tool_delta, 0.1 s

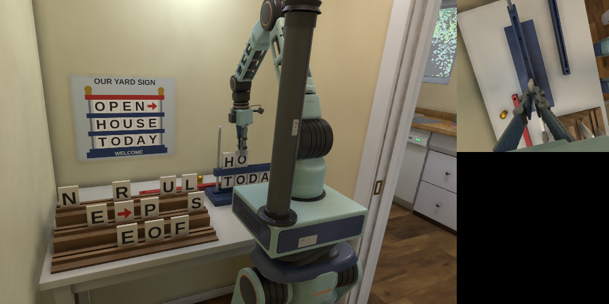R 79 361 1181, 10 99 4, 40 -1 -92, 7. Base. Camera 572, 2 30 95, 100 -6 0

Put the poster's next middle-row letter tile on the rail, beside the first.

R499500506500500500493 B500500500
